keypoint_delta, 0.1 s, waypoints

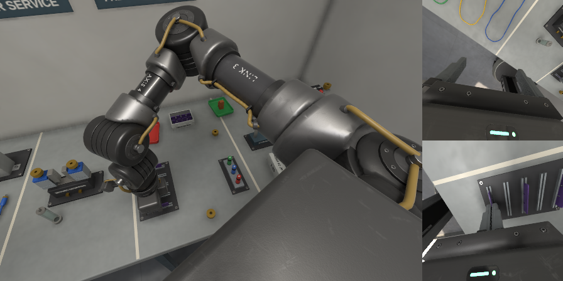R -158 544 216, 0 100 0, -32 0 95, 1. L -568 339 -4, 0 100 0, 77 0 64, 110. Base. Head -40 50. Camera 582, 0 76 64, 100 0 0

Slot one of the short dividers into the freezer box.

R499500501499500503502500494 L500500500 B500500500 E503500
